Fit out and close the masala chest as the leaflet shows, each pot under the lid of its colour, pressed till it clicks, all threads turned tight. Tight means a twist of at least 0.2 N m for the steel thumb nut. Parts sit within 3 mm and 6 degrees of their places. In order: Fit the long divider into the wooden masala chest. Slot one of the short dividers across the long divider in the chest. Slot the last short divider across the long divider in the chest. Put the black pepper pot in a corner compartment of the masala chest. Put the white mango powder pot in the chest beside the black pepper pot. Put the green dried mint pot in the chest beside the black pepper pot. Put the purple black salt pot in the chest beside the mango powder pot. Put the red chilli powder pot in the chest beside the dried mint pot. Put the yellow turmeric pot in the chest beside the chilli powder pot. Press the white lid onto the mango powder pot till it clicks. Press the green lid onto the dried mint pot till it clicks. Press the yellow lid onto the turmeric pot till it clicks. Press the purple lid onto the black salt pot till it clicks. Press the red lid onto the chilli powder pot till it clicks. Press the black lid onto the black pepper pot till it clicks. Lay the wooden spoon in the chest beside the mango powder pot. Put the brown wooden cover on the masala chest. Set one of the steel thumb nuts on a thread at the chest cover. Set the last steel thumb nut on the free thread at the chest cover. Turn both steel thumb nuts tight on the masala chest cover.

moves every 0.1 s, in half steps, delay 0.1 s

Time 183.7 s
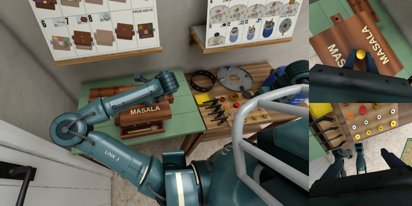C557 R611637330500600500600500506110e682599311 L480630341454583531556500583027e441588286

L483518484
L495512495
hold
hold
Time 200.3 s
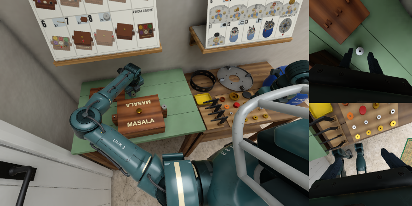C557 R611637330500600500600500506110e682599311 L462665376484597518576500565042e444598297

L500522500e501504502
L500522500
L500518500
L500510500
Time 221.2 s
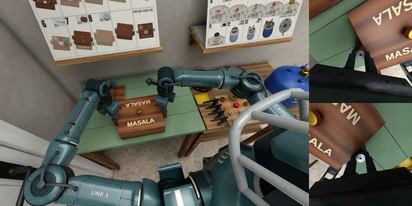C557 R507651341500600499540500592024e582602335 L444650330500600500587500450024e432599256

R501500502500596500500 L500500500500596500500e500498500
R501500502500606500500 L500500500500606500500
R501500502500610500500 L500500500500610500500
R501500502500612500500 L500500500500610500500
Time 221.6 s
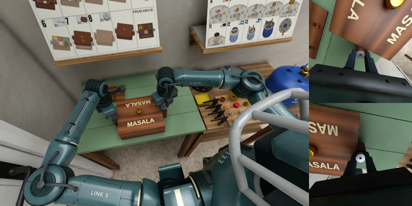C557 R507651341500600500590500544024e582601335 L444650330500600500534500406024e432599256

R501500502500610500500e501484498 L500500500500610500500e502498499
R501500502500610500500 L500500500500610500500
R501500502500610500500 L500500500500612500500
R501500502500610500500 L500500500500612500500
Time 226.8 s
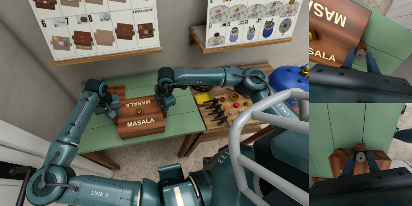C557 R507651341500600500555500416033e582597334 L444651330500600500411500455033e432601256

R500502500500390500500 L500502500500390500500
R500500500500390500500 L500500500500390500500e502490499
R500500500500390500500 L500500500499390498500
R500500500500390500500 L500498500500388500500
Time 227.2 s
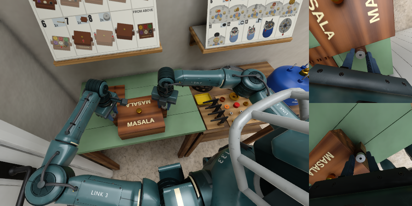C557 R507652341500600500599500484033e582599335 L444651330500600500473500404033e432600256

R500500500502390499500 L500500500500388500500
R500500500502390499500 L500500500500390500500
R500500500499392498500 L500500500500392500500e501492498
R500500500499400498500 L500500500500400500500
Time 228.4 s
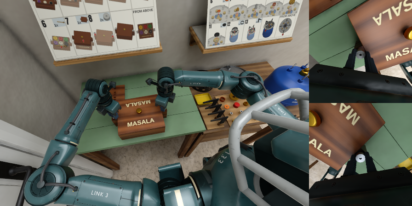C557 R507651341500600500539500592024e582602336 L444650330500600500588500453024e432599256

R500500500500508500500 L500500500500508500500
R500500500500544500495 L500500500500544500500
R500500500500582500500 L500500500500584500500
R500500500500602500500 L500500500500604500500e500498500
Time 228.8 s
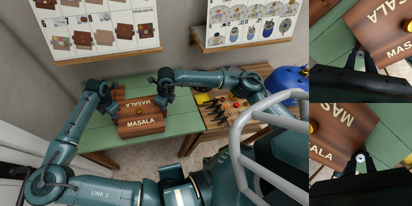C557 R507651341500600500559500581024e582602335 L444651330500600500575500434024e432599256

R500500500500608500500 L500500500500608500500
R500500500500610500500 L500500500500610500500
R500500500500610500500e499484496 L500500500500610500500
R500500500500610500500 L500500500500610500500e500502500
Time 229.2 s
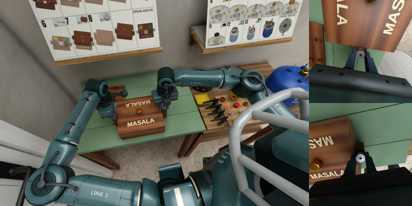C557 R507652341500600500599500514024e582601335 L444651330500600500503500400024e432600256

R500500500500612500500 L500500500500610500500
R500498500500612500500 L500500500500610500500e499500498
R500498500500610500500 L500500500500610500500
R500498500500610500500 L500500500500610500500
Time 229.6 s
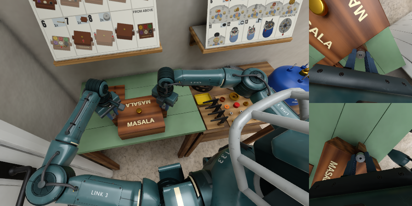C557 R507652341500600500577500436024e582598335 L444651330500600500429500430024e432600256

R500498500500610500500 L500500500500610500500e499500498
R500498500500610500500 L500500500500612500500
R500498500500610500500 L500500500500612500500
R500498500500610500500 L500500500500610500500
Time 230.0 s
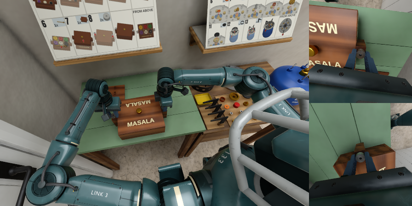C557 R507652341500600500505500400024e582595334 L444651330500600500400500505024e432601257

R500498500501610502500 L500500500500610500500e501500502
R500498500501612502500 L500500500500610500500
R501498502500612500500 L500500500500610500500
R500498500498610501500 L500500500500610500500e500500500
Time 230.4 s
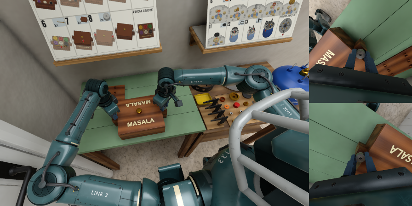C557 R507652341500600500429500429024e582593333 L444651330500600500436500577024e432602257

R500498500500610500500 L500500500500610500500
R501498502500610500500 L500500500500612500500
R501498502500610500500 L500500500500612500500e500500500
R500498500500610500500 L500500500500610500500
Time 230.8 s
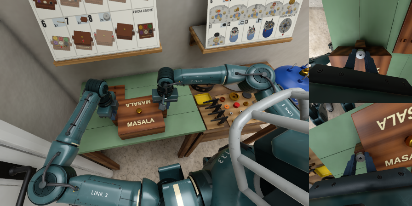C557 R507652341500600500400500504024e582590332 L444651330500600500514500599024e432602257

R500496500500612500500 L500500500500610500500
R500496500500612500500 L500500500500610500500
R500496500500610500500 L500500500500610500500e501500502
R500496500500606500500 L500500500500608500500
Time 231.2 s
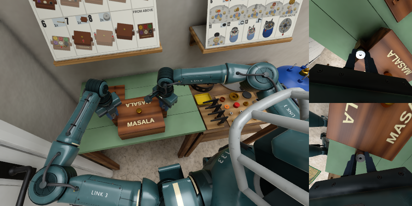C557 R507652341500600500436500577024e581586330 L444651330500600500583500557024e431603257

R500496500500598500500e494478485 L500498500500598500500
R500496500501562502500 L500498500500562500500
hold
hold
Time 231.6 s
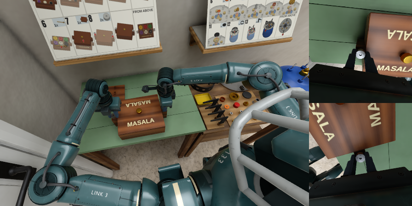C557 R507652341500600500488500599024e580583327 L444651330500600500600500502024e431603257

R500496500500500500500
R500496500500500500510 L500498500500500500510
R500496500500500500509 L500498500500500500509
R500498500
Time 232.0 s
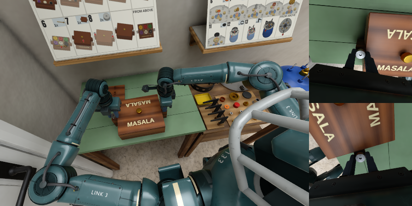C557 R507651341500600500488500599033e580582327 L444651330500600500600500502030e431603257

hold
R500502500500498500500 L500502500500498500500
R500502500500486500500 L500502500500486500500
R500502500500468500500 L500502500500468500500
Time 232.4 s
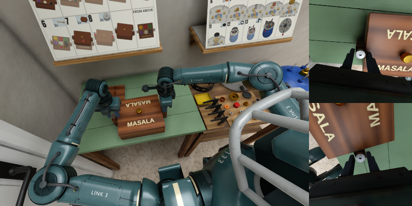C557 R507651341500600500486500599033e580582327 L444651330500600500600500504033e431603257

R500502500499444498500 L500502500500444500500
R502502499499422498500 L500500500500424500500e501492496
R500500500500404500500 L500500500500406500500
R500500500500394500500 L500498500500394500500
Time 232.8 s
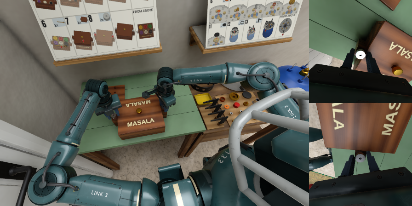C557 R507652341500600500442500582033e580585329 L444651330500600500587500549033e432603257

R500502500502390499500 L500500500500390500500
R500500500502390499500 L499502498500390500500
R500500500500390500500 L500500500500390500500e501492498
R500500500500390500500 L500500500500390500500
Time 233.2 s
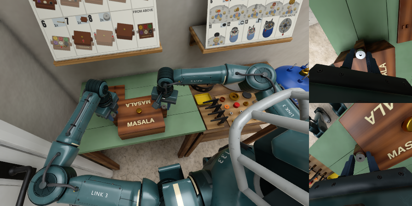C557 R507652341500600500401500513033e581589331 L444651330500600500523500597033e431603256

R500500500500390500500 L500498500500390500500
R500500500500390500500 L500500500499390498500
R500502500500390500500 L500500500499390498500e501496502
R500500500500390500500 L500500500498390501500
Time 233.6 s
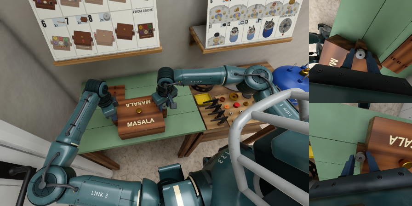C557 R507652341500600500423500436033e582592333 L444651330500600500444500583033e432602256

R500500500502390499500 L500500500500390500500
R500500500502390499500 L500502500500390500500e501498502
R500500500500390500500 L500500500500390500500
R500500500500390500500 L500498500500390500500
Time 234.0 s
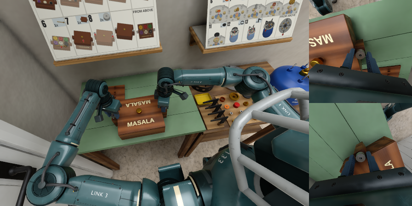C557 R507652341500600500495500400033e582595334 L444651330500600500401500515033e432601256

R500500500500390500500 L500500500499390498500e502492499
R499500498500388500500 L500500500499390498500
R500502500500390500500 L500498500500388500500
R500500500500390500500 L500500500500388500500
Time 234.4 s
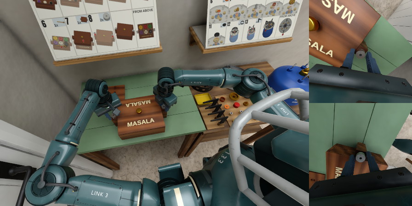C557 R507652341500600500571500429033e582598335 L444651330500600500422500437033e432600256

R500500500500390500500 L500502500500390500500
R500500500502390499500 L500502500500390500500e501492498
R500500500502390499500 L500500500500390500500
R500500500500390500500 L500498500500390500500
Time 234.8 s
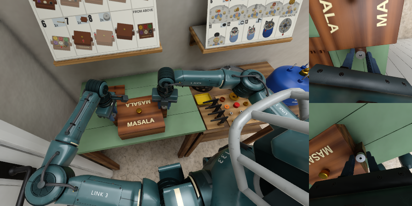C557 R507652341500600500600500504033e582600335 L444651330500600500494500400033e432600256

R500500500499390498500 L500500500500390500500
R500500500500390500500 L500500500500392500500
R500500500500398500500 L499500498500400500500e501492498
R502502501502414499500 L500500500500414500500
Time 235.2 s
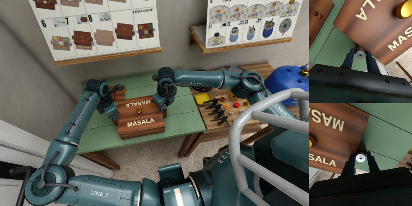C557 R507652341500600500565501576033e582602336 L444651330500600500568500427033e432600256

R500500500502448499500 L501498502500448500500
R500500500500482500500 L500500500
hold
R500500500500500500487 L500500500500500500488
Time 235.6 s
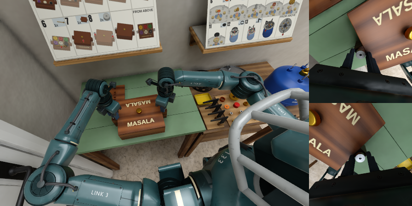C557 R507652341500600500538500593033e582603336 L444651330500600500588500452033e432599256

hold
hold
hold
R500500500500508500500 L500500500500508500500
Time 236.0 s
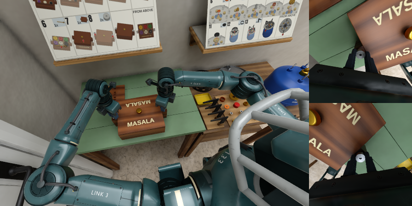C557 R507652341500600500537500593024e582603336 L444651330500600500588500453024e432599256

R500500500500544500495 L500500500500544500496
R500500500500584500500 L500500500500584500500
R501500502500602500500e499486498 L500500500500604500500
R501500502500608500500 L500500500500608500500
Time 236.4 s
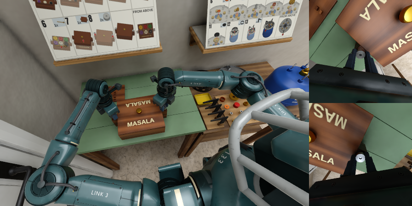C557 R507652341500600500572500569024e582602336 L444651330500600500561500420024e432600256

R501500502500610500500 L500500500500610500500
R501500502500610500500 L500500500500610500500e500502500
R501498502500610500500 L500500500500610500500
R501498502500612500500 L500500500500610500500e500500500
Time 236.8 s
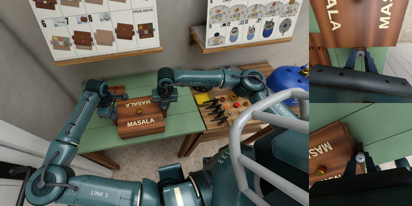C557 R507652341500600500600500495024e582600335 L444651330500600500483500401024e432600256

R501498502500612500500 L500500500500610500500
R501498502500610500500 L500500500500610500500
R501498502500610500500 L500500500500612500500e500500500
R501498502500612500500 L500500500500612500500
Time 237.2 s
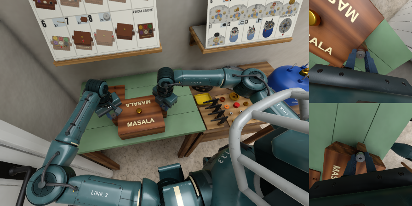C557 R507652341500600500563500423024e582598335 L444651330500600500416500446024e432601256

R501498502500612500500 L500500500500610500500
R501498502500610500500 L500500500500610500500
R501498502500610500500 L500500500500610500500e501500502
R501498502500610500500 L500500500500610500500
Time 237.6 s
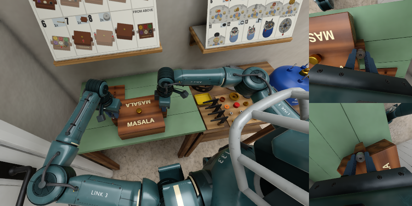C557 R507652341500600499485499401024e582596334 L444651330500600500403500526024e432602257

R501498502500610500500 L500500500500610500500
R500498500500610500500e498478492 L500500500500610500500e502498499
R500498500500610500500 L500500500500610500500
R500498500500610500500 L500498500500610500500
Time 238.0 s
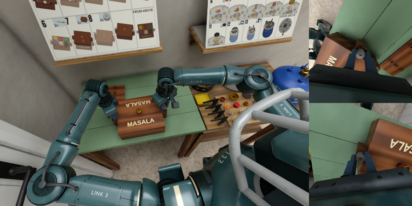C557 R507652341500600500417500444024e582593333 L444651330500600500454500589024e432602257

R500498500500610500500 L500498500500610500500
R500498500500610500500 L500498500500612500500e500498500
R500496500500612500500 L498498501500612500500
R500496500500612500500 L498498501500610500500
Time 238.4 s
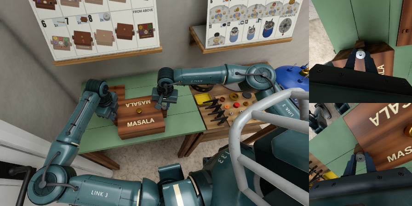C557 R507652341500600500403500523024e582589331 L444651330500600500535500594024e432602257

R500496500500610500500 L498498501500610500500
R500496500500610500500 L500498500502610499500e500500500
R500496500500608500500 L500498500502608499500
R498496501500598500500 L500498500502598499500
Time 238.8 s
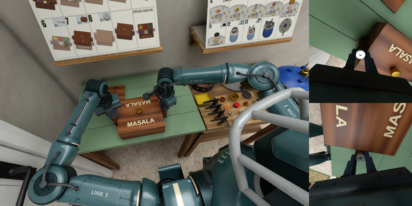C557 R507652341500600500452500588024e581586329 L444651330500600500592500538024e432603257

R498496501500560500500 L500498500500560500500
R498496501501522502500 L500498500500522500500
hold
hold
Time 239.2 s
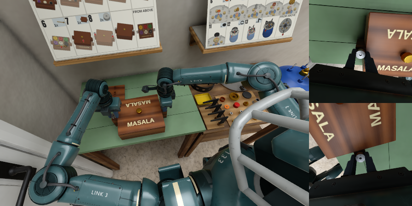C557 R507652341500600500487500599024e580583328 L444651330500600500600500502024e431603257

R498496501500498500510 L500498500500500500510
R498496501500498500509 L500498500500500500509
hold
hold
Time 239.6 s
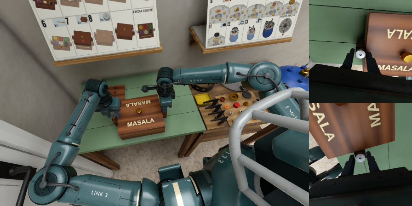C557 R507652341500600500487500599033e580583328 L444651330500600500600500502033e431603257

R502502499500498500500 L500502500500498500500
R502502499500486500500 L500502500500486500500
R500502500500470500500 L500502500500470500500
R500502500500448500500 L500500500500450500500e501492496
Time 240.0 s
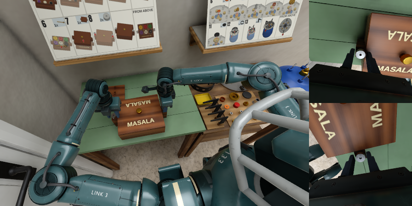C557 R507652341500600500479500598033e580583328 L444651330500600500600500509033e431603257

R500500500500430500500 L500500500500432500500
R500500500500412500500 L500500500500412500500
R500500500500398500500 L500502500500398500500
R500500500500390500500 L500500500500390500500
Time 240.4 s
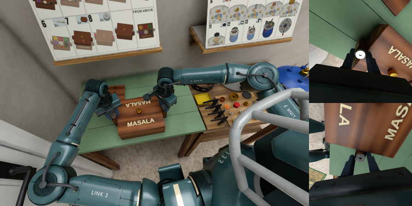C557 R507652341500600500430500571033e581586330 L444651330500600500579500561033e432603257

R500500500500390500500 L500498500500390500500e501492498
R501500502502390499500 L500500500498390501500
R502500501502390499500 L500500500498390501500
R500500500500390500500 L500500500500390500500
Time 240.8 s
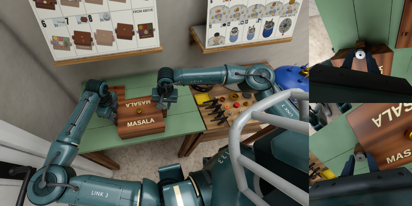C557 R507652341500600500400500496033e581590332 L444651330500600500508500600033e432602257

R499502498500390500500 L500500500500390500500
R500502500500390500500 L500500500500390500500e500496500
R500500500500390500500 L500500500500390500500
R500500500502390499500 L500500500500390500500
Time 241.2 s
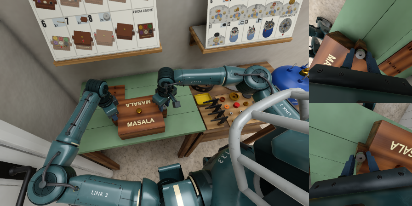C557 R507652341500600500435500424033e582593333 L444651330500600500432500574033e432602257

R500500500502388499500 L500500500500388500500e501494498
R500500500500388500500 L500500500500388500500
R500500500500390500500 L500498500500390500500
R500500500500390500500 L500500500499390498500
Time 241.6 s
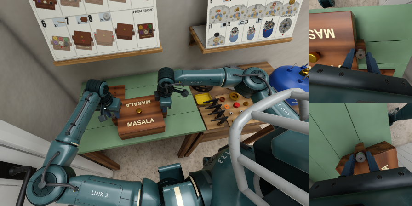C557 R507652341500600500513500401033e582596334 L444651330500600500400500499033e432601256

R499500498500390500500 L500500500499390498500e500496500
R500500500500390500500 L500500500500390500500
R500500500500392500500 L500500500500392500500
R501502502502404499500 L500502500500406500500e501494498
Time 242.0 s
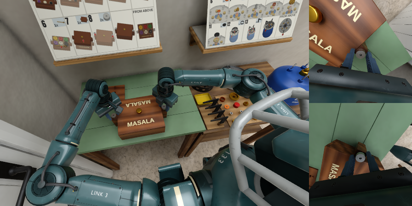C557 R507652341500600500582500443033e582598335 L444651330500600500433500426033e432601256

R500500500502422499500 L500500500500424500500
R500498500500456500500 L500498500500456500500
R500500500500486500500
L500502500500498500500
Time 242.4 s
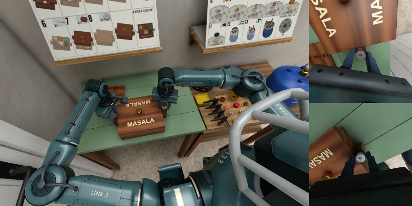C557 R507652341500600500599500486033e582600335 L444651330500600500473500404033e432600256

R500500500500500500467 L500500500500500500467
hold
hold
hold
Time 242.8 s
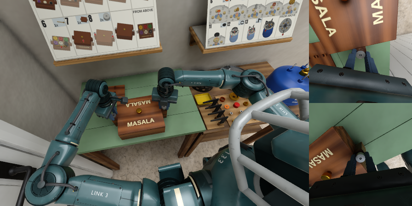C557 R507652341499600500599501486024e582600335 L444651330500600500473500404024e432600256

R500500500499508498500 L500500500500508500500
R500500500499544498500 L500500500500544500500
R500500500500584500500 L500500500500584500500
R500500500500604500500e501482496 L500500500500604500500
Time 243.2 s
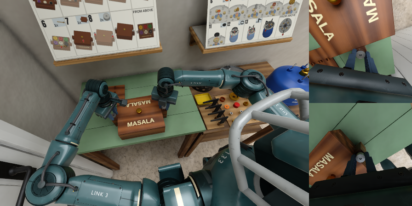C557 R507652341500600500593500464024e582600335 L444651330500600500452500412024e432600256

R500500500500610500500 L500500500500608500500
R500500500500610500500 L500500500500610500500e500500500
R500500500500610500500 L500500500500610500500
R500500500500610500500 L500500500500610500500
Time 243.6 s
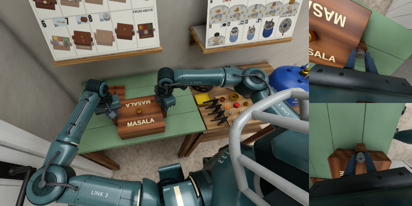C557 R507652341500600500538500407024e582597334 L444651330500600500403500475024e432601257

R498500501501610502500 L500500500502610499500e500500500
R498500501501612502500 L500500500502612499500
R498498501500612500500 L500500500500612500500
R499498502500610500500 L500500500500610500500
